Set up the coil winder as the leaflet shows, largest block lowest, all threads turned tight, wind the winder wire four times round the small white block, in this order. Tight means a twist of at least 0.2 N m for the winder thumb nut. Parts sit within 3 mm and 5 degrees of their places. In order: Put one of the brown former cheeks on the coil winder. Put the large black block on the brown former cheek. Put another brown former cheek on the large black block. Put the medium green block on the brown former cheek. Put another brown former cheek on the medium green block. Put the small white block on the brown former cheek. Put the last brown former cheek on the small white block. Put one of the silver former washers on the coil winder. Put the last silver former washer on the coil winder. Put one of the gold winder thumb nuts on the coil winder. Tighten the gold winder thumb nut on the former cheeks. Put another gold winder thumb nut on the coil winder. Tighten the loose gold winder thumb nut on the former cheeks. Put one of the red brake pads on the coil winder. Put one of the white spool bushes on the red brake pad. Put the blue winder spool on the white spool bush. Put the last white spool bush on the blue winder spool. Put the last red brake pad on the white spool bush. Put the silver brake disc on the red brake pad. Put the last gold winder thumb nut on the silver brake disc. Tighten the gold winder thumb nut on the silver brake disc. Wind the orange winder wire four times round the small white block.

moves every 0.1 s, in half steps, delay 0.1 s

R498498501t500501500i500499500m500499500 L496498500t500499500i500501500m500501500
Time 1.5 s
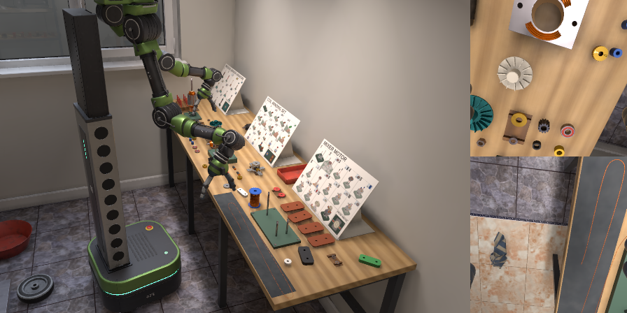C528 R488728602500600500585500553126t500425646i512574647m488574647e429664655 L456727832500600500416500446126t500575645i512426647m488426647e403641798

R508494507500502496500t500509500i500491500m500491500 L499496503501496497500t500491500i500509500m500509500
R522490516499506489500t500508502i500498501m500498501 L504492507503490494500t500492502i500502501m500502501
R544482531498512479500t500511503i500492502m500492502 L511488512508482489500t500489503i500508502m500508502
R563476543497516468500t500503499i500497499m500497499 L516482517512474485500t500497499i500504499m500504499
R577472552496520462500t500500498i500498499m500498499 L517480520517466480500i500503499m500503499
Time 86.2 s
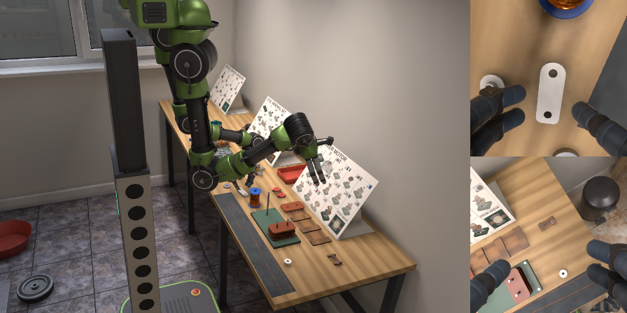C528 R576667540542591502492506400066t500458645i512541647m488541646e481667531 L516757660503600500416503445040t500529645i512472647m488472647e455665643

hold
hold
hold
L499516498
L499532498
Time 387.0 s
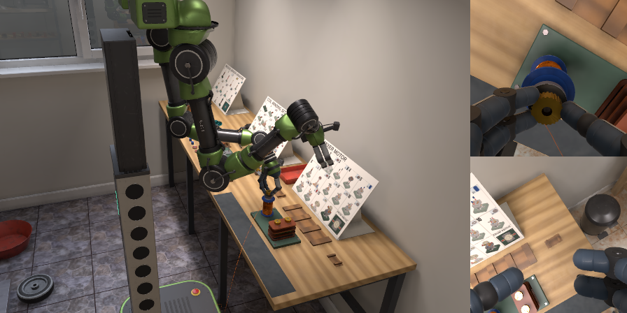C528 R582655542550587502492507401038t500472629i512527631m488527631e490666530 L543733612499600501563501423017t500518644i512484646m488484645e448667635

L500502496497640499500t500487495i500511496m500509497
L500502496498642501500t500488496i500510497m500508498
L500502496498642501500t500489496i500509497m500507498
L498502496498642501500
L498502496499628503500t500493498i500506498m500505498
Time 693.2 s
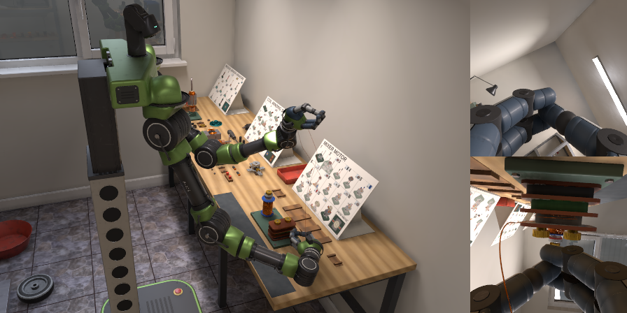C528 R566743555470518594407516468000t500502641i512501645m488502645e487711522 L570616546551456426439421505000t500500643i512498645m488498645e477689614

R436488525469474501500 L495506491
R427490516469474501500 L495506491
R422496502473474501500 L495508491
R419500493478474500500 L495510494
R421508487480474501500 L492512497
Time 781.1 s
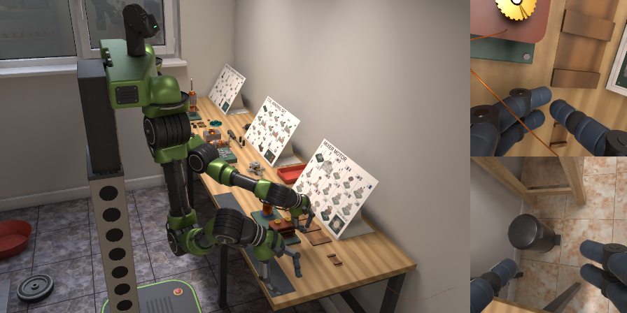C528 R542700449550582471420530448055t500464645i512535647m488535647e464716511 L576742565531594515585466541000t500509645i512495647m488491647e472686597

Lt500494497i500506497m500505497
Lt500487493i500511494m500511495
Lt500480488i500516491m500516492
Lt500486493i500512495m500510496
Lt500494497i500506497m500504498
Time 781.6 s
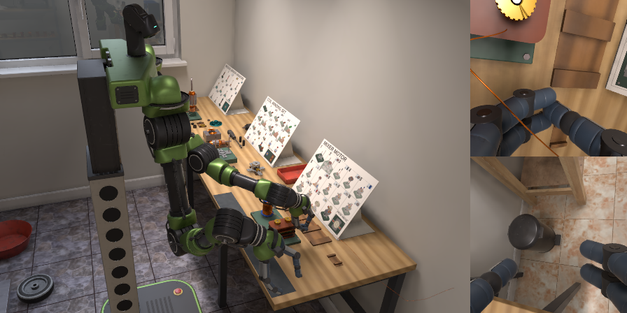C528 R542700449550582471420530448055t500464645i512535647m488535647e464716511 L576742565531594515585466541000t500503643i512498645m488497645e472686597

Lt500501501i500501500m500499501
Lt500502501i500499500m500498501
hold
L498498501
hold
Li500501500
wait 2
L504492500499506494500m500501500
L510488497495514487500
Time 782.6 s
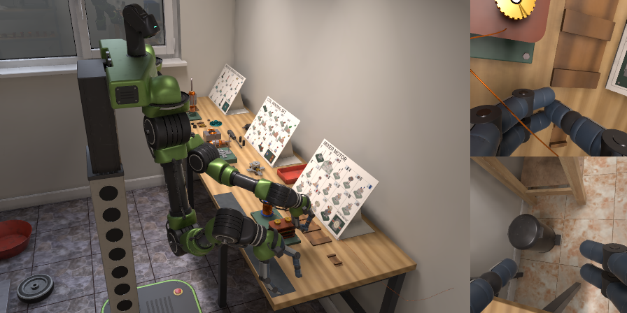C528 R542700449550582471420530448055t500464645i512535647m488535647e464716511 L577742565531594515585466541000t500505644i512497646m488496646e473685597

L517480493492522480500t500499500
L519474490490530476500
L519468488490534472500
L518462486490536472500i500502499
L517458484490536469500i500504499
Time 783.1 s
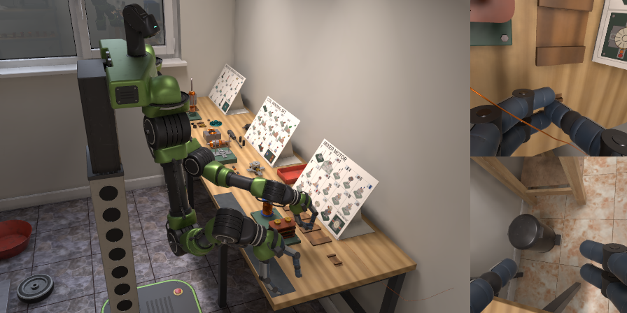C528 R542700449550582471420530448055t500464645i512535647m488535647e464716511 L581738562545589503585456528000t500505644i512497646m488496646e468692602

L515454481493536470500t500491496i500510496m500506497
L512450480495536469500t500484491i500516493m500512494
L509448479495534469500t500480488i500518491m500515492
L508444480494534467500
L505444479494534467500
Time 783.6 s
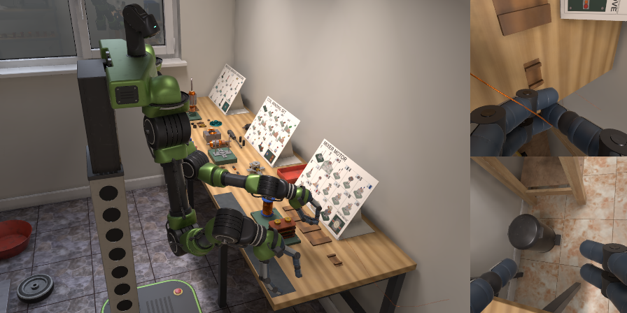C528 R542700449550582471420530448055t500464645i512535647m488535647e464716511 L584728558562578486579439510000t500502643i512500646m488498645e462700608

L500440479496534466500i500516491
L498438479496534466500
L495436478497532463500
L493434479497532463500
L490434476497532463500
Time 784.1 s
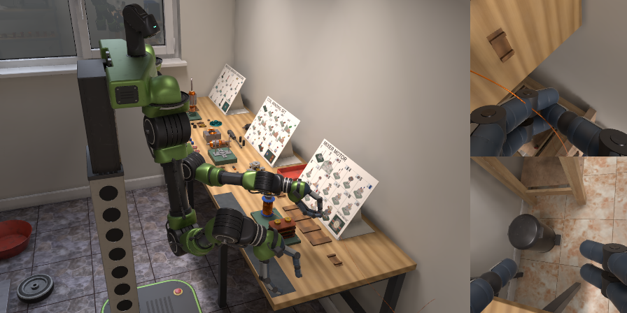C528 R542700449550582471420530448055t500464645i512535647m488535647e464716511 L585716553573561468563422495000t500502643i512500646m488498645e458704612

L489434474498532465500
L488436473498532465500
L489432474497530463500
L487432475496530462500
L486430478495528460500
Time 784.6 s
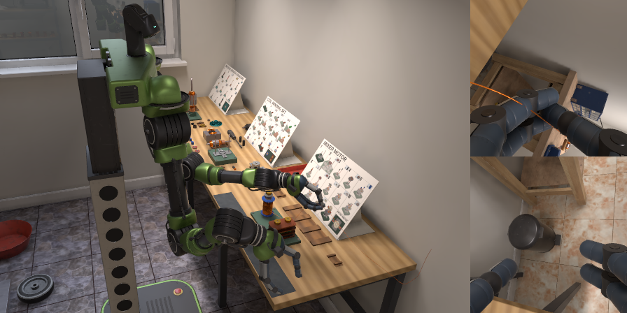C528 R542700449550582471420530448055t500464645i512535647m488535647e464716511 L584703547576542451540409485000t500501643i512500646m488498645e457706615

L483430480495526460500
L482428482493524461500
L478428484492524459500
L475426486489522458500
L468426487489520458500
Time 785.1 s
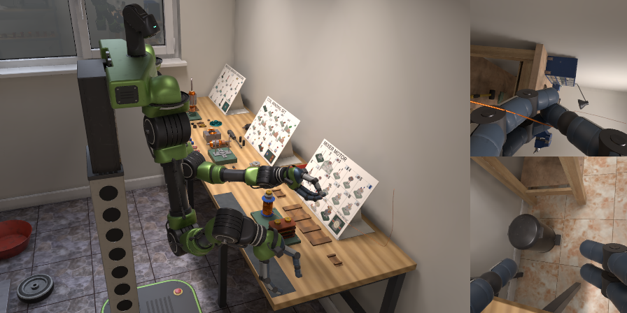C528 R542700449550582471420530448055t500464645i512535647m488535647e464716511 L580688542575518436510402485000t500501643i512500646m488498645e458705616

L467426488487518457500
L465424489487516457500
L463422490486514456500
L464420492484512456500
L463418494482510457500
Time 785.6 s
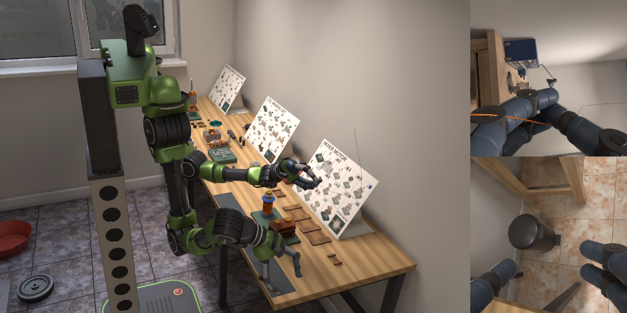C528 R542700449550582471420530448055t500464645i512535647m488535647e464716511 L574673539568490428480402494000t500501643i512500646m488498645e460704616

L465416498480508458500
L466416500479506459500
L472422503480502463500
L480434504482500471500
L487454505
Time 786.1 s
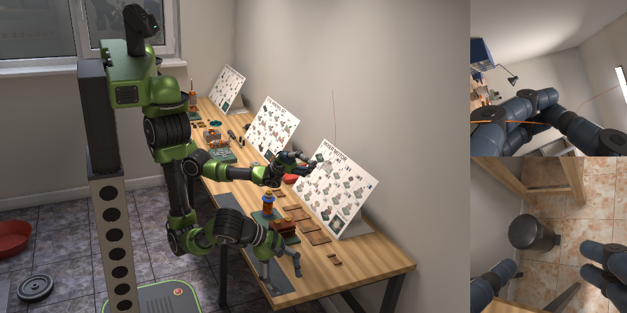C528 R542700449550582471420530448055t500464645i512535647m488535647e464716511 L568656539559463428454412508000t500501643i512500646m488498645e464701614

L490474503494500492500
hold
hold
hold
hold
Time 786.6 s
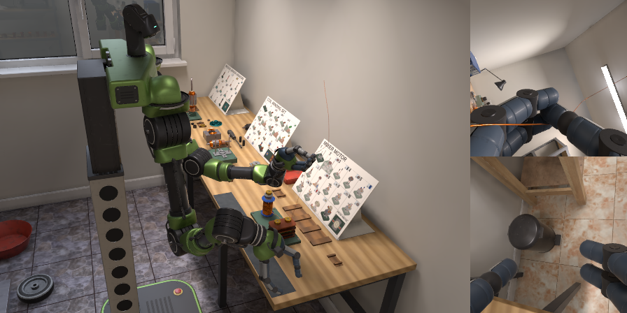C528 R542700449550582471420530448055t500464645i512535647m488535647e464716511 L566652539557457430449415511000t500501643i512500646m488498645e465699613

L498498501
hold
hold
hold
hold
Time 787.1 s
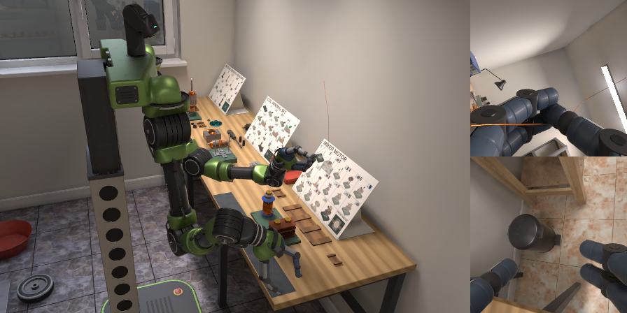C528 R542700449550582471420530448055t500464645i512535647m488535647e464716511 L567652539557457430449415511000t500501643i512500646m488498645e465699613

hold
hold
hold
hold
hold
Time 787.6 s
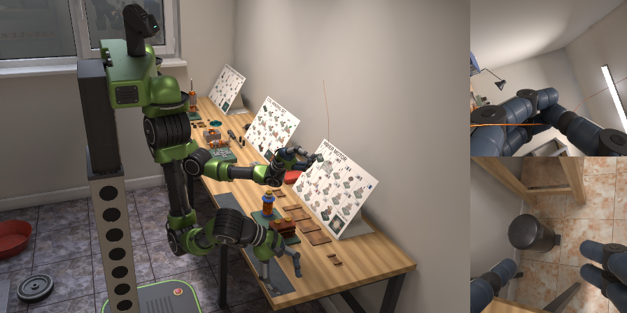C528 R542700449550582471420530448055t500464645i512535647m488535647e464716511 L567652539557457430449415511000t500501643i512500646m488498645e465699613

hold
hold
hold
hold
hold
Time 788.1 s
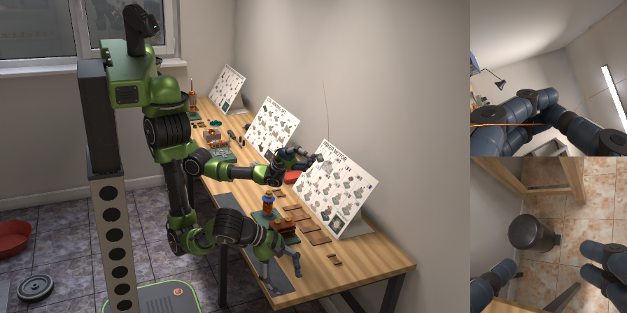C528 R542700449550582471420530448055t500464645i512535647m488535647e464716511 L567652539557457430449415511000t500501643i512500646m488498645e465699613

hold
hold
hold
R498498501507498501500t500501500i500499499m500498499 L496490502499500498500
R499498503515496503500t500505499i500495499m500495499 L496482502496500497500
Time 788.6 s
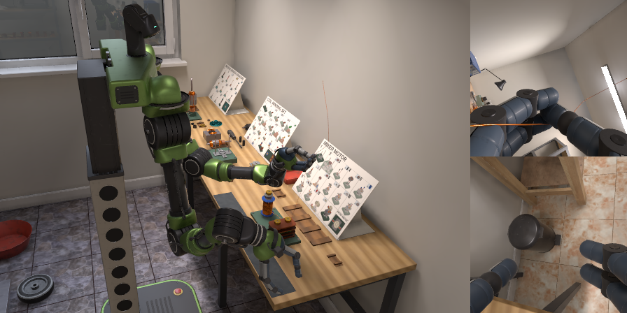C528 R542700449550582471420530448055t500464645i512535647m488535647e464716511 L567652539557457430449415511000t500501643i512500646m488498645e465699613

R499496503528494506500t500502500i500498500m500498500 L494472501495498496500
R502496504535494506500t500507499i500495499m500495499 L492466502495498494500
R501496506542492507500t500499500i500501500m500501500 L489462501495498494500
R502496508545492508500i500501500 L488462504495500494500
R502496508547490507500t500497501 L487460505495500494500
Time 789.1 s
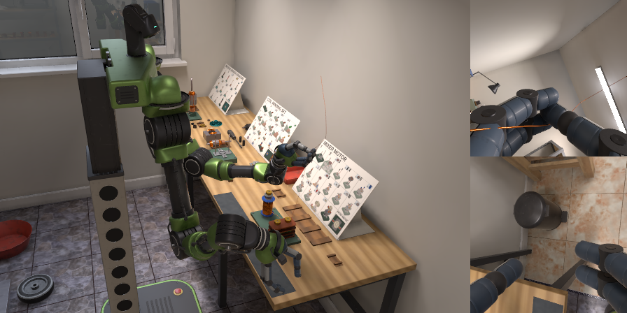C528 R542700451547588491421538452046t500468645i512532646m488531646e467714505 L566646539556453432446417513000t500501643i512500646m488498645e466698612

R503496510548490509500 L487460505494500492500
R502496512548490509500 L487460505494500492500
R502494512547492507500 L484462504494500492500
R502496512547492507500 L482462505495500494500
R504498512547492507500 L482462505495500494500
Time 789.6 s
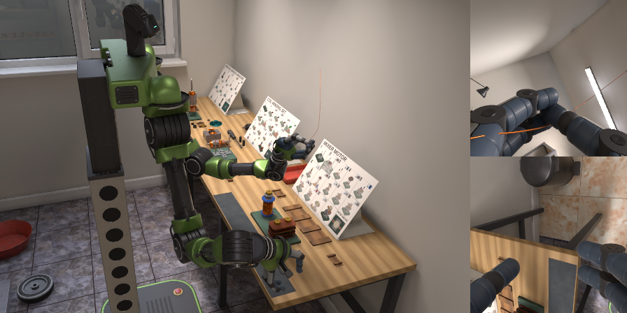C528 R543700453542588524421548461050t500466646i512533646m488533646e471709496 L564639540554448434443420517000t500501643i512500646m488498645e467698611

R505498513548490506500 L480462506496500493500
R503500514548490506500 L482464505496500493500
R503500514548490506500 L480464506496500493500
R503500514547490507500 L480466506496500493500
R505500513547490507500 L480468506496500493500
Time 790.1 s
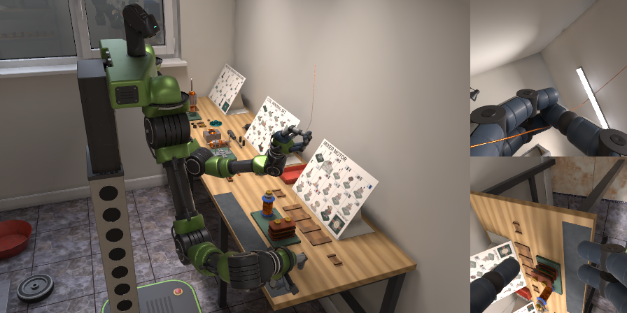C528 R544700456535576554421555474050t500466646i512533646m488533646e473706490 L560632541551444435439423519000t500501643i512500646m488498645e467697611

R506500515547492507500 L482474505
R504502516548492506500 L488482502498500496500
R504502516548492506500
R503504514548490504500
R504504516546490505500
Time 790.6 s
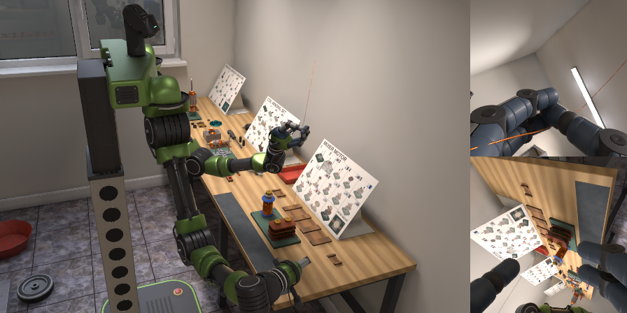C528 R546700460528555579420558488050t500466646i512533646m488533646e475703487 L558628541550441436437425520000t500501643i512500646m488498645e467697610

R504506516546490505500
R504506516547492507500
R503506514548492504500
R503506514548492504500
R503508514548492504500
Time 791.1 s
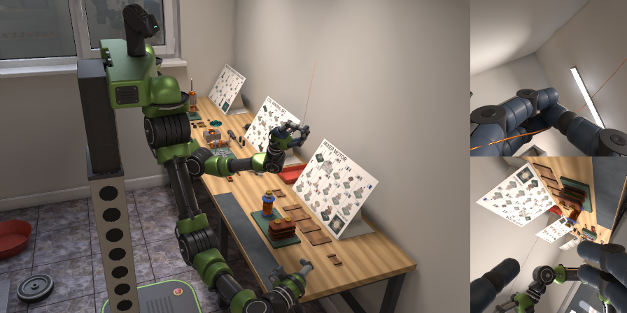C528 R547701463521527594418557502050t500466646i512533646m488533646e477702486 L558628541550441436437425520000t500501643i512500646m488498645e467697610

R503510514548490504500
R502512512546490505500
R501512511543492505500
R499512507533494503500
R498508505523496501500
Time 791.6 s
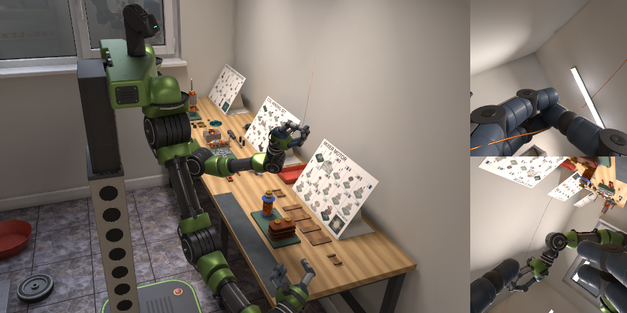C528 R548703465514496599415552514050t500466646i512533646m488533646e479701485 L558628541550441436437425520000t500501643i512500646m488498645e467697610

R497504504514498502500
hold
hold
hold
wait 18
L497494499497508504500
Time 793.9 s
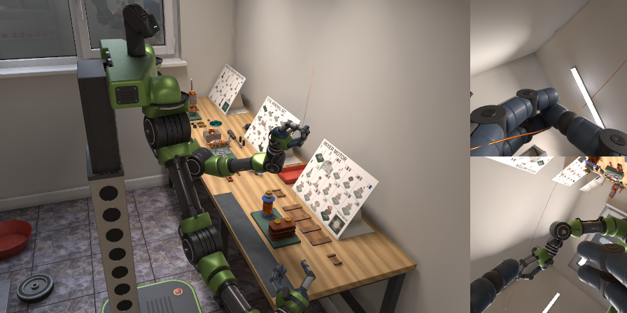C528 R548704466513488598415549517050t500466646i512533646m488533646e480701485 L558628541550441436437425520000t500501643i512500646m488498645e467697610

L495490496497516508500
L494484489497528515500
L495482487496534518500
L494478485495538521500
L494480485496540522500
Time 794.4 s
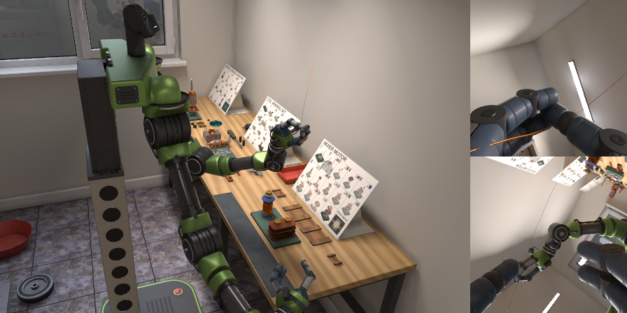C528 R548704466513488598415549517050t500466646i512533646m488533646e480701485 L558626539544444430447421530000t500501643i512500646m488498645e468696610

L493480486496540522500
L491478487494542523500
L492476489494540523500
L492476489494540523500
L492478489496540522500
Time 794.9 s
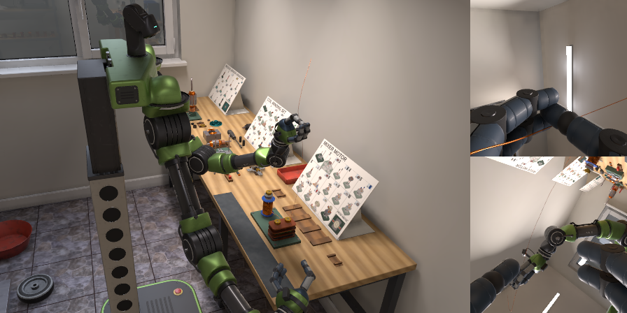C528 R548704466513488598415549517050t500466646i512533646m488533646e480701485 L557622536532447421471415545000t500501643i512500646m488498645e470694609

L492478489496540522500
L490476489494540523500
L491476491495540525500
L491476491498538526500
L491476491501536529500
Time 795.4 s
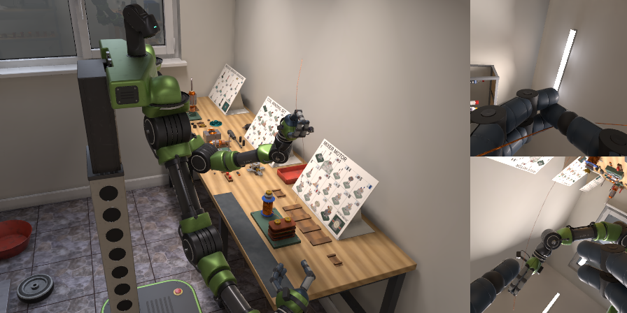C528 R548704466513488598415549517050t500466646i512533646m488533646e480701485 L556618533517449416499414552000t500501643i512500646m488498645e473691607

L492476493501534529500
L492476493502534530500
L493478495502534530500
L493476495502536530500
L493476495502536530500
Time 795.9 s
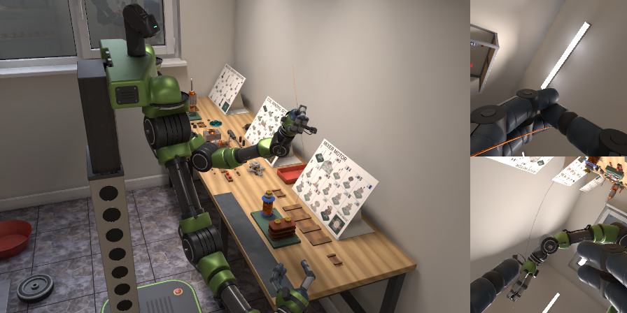C528 R548704466513488598415549517050t500466646i512533646m488533646e480701485 L554613531506453412529417547000t500501643i512500646m488498645e474689607

L493474495503534532500
L491474496503534532500
L489476497504534529500
L490478498502530526500
L493480499502526521500
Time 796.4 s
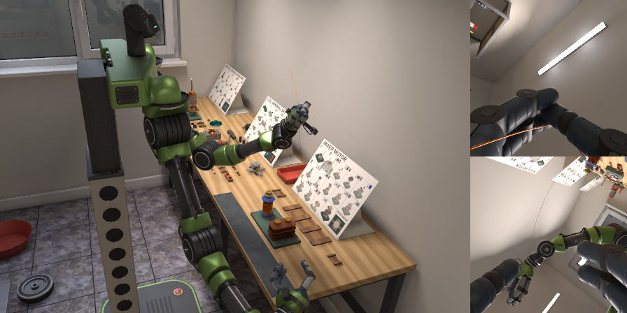C528 R548704466513488598415549517050t500466646i512533646m488533646e480701485 L553609530494455411557425534000t500501643i512500646m488498645e477687607

L496486500501516515500
hold
hold
hold
hold
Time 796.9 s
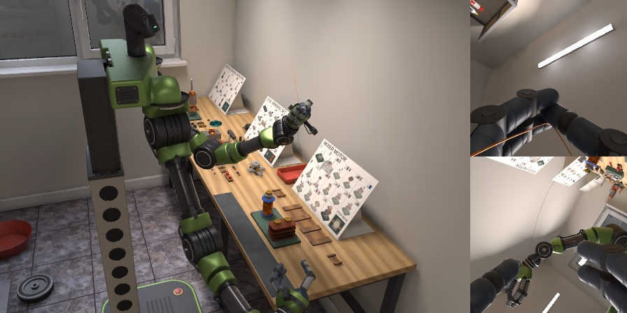C528 R548704466513488598415549517050t500466646i512533646m488533646e480701485 L553607529489455412566430528000t500501643i512500646m488498645e478686607

hold
hold
L495498503
hold
L494498501
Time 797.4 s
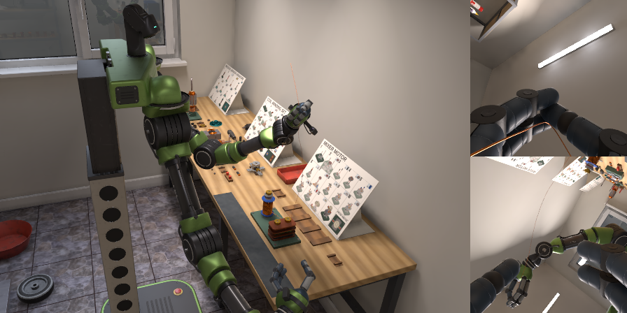C528 R548704466513488598415549517050t500466646i512533646m488533646e480701485 L553607529489455412566430528000t500501643i512500646m488498645e478686607

hold
hold
L495498503
hold
hold
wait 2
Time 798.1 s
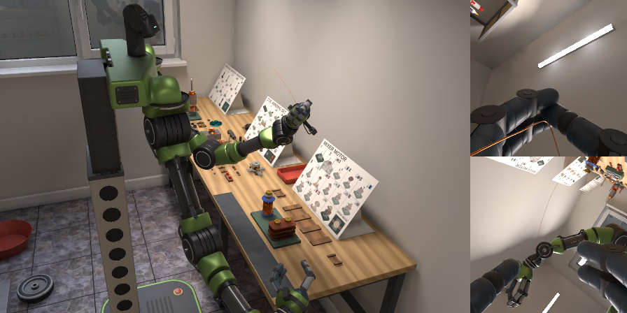C528 R548704466513488598415549517050t500466646i512533646m488533646e480701485 L552607529489455412566430528000t500501643i512500646m488498645e478686607

hold
hold
hold
hold
L496498502
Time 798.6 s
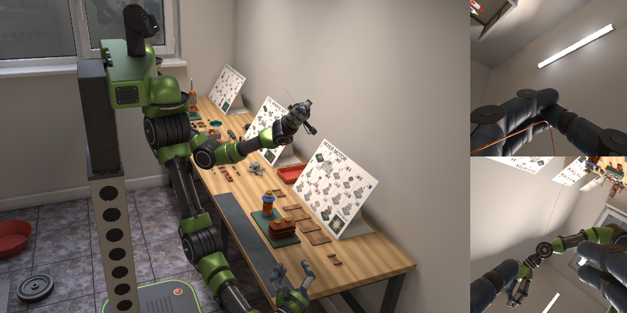C528 R548704466513488598415549517050t500466646i512533646m488533646e480701485 L552607529489455412566430528000t500501643i512500646m488498645e478686607

hold
hold
hold
hold
hold
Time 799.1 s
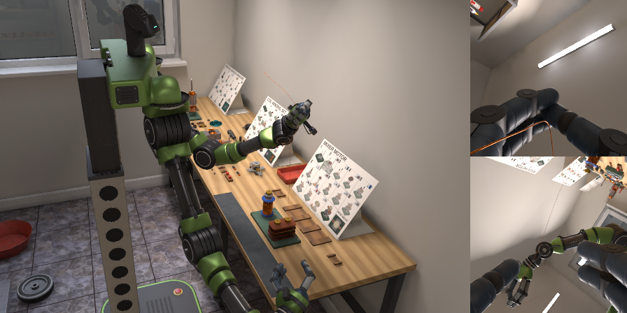C528 R548704466513488598415549517050t500466646i512533646m488533646e480701485 L552607529489455412566430528000t500501643i512500646m488498645e478686607

hold
R500502522496496502500 L497508504
R505508545491492505500 L497520504501498497500
R510516574486486507500 L499534507501496497500
R514520592481482510500 L500542509503494496500
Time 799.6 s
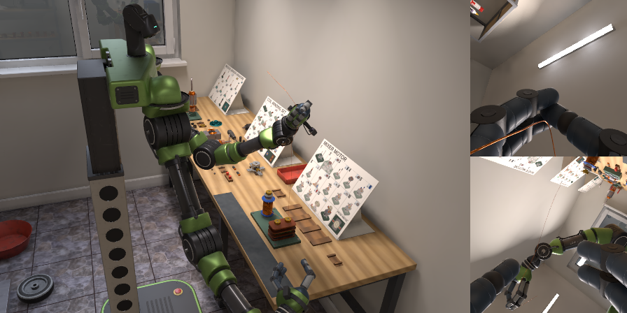C528 R548704468511489599414549515050t500466646i512533646m488533646e480701487 L552608529489455411565430528000t500501643i512500646m488498645e477686607

R516522604479480511500 L500548509503492496500
R519524610479480511500 L499550507503492496500
R521526609479480511500 L497550508503492496500
R524526607479480511500 L497550508503492496500
R529526607476480510500 L497548508
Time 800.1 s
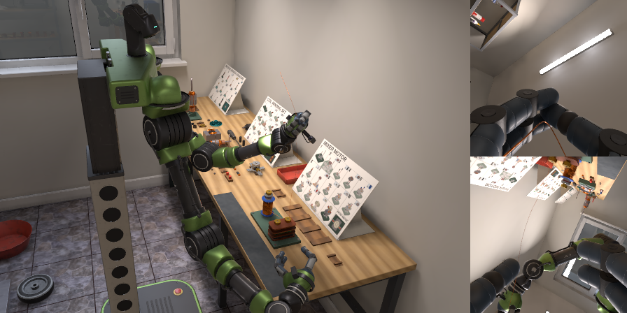C528 R552710488498504600410543497050t500466646i512533646m488533646e481707497 L553618531493456410562428530000t500501643i512500646m488498645e474690609

R531526606475482509500 L496548509502496499500
R533526607474482507500 L497548511
R533526607474484507500 L497548511
R533524607474484507500 L497548511
R533524607474484507500 L497550511
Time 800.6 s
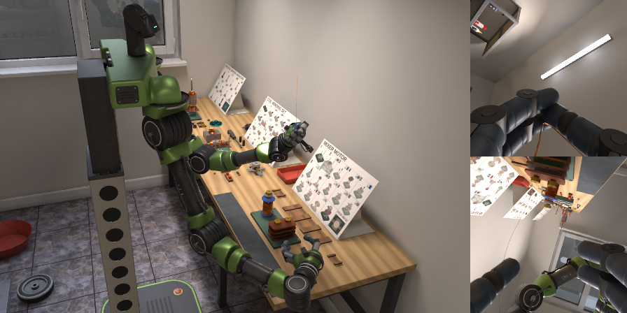C528 R559716509484520597409535478050t500466646i512533646m488533646e484709506 L553628532495458410561427531000t500501643i512500646m488498645e471694611

R529524607476482506500 L498550513
R525524609475484504500 L499552512
R517522611475484504500 L500552513
R510520610477488503500 L501552515
R503518600480490501500 L500546513
